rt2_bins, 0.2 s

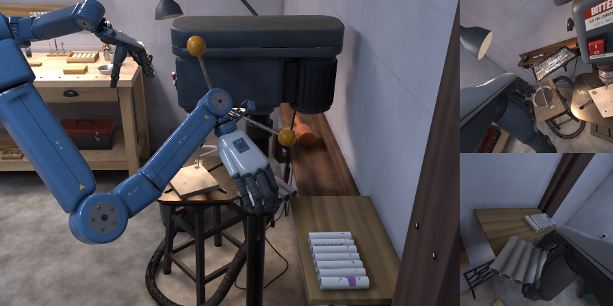R 574 -632 192, 15 -7 -99, -25 -97 3, 93, tips 22 12 177, 30 127 178, 6 125 178, -18 121 173, -39 125 155. L 659 63 341, 0 0 -100, -100 0 0, 136, tips 21 16 175, 30 -149 177, 6 -149 178, -18 -150 173, -40 -147 146. Camera -268 -1356 934, 62 62 -48, 70 -71 -1

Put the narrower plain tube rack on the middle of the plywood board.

0 114 145 124 129 129 131 109 128 128 128 128 128 128 128 128 128 128 129 128 128 128 128 128 128 128 128 128 128 0 128 128 128 128 128 128 128 128 128 128 128 128 128 128 128
